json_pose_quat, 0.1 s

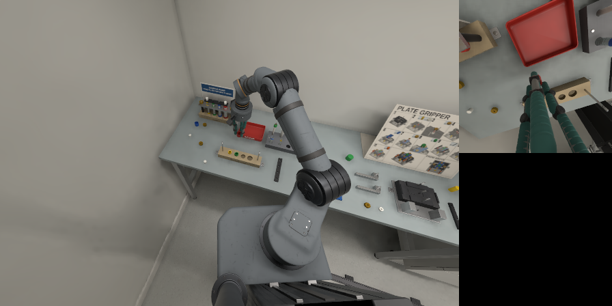R 616 82 83, 2 1 -100, 2 -100 -1, 27. Camera 9 165 825, 54 -2 -84, -5 -100 0
{"arm": {"position": [0.616, 0.082, 0.083], "rotation": [0.003, -1.000, -0.011, -0.010], "gripper": 0.027}}

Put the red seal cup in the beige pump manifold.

{"arm": {"position": [0.564, 0.064, 0.083], "rotation": [0.004, -0.999, -0.037, -0.002], "gripper": 0.017}}
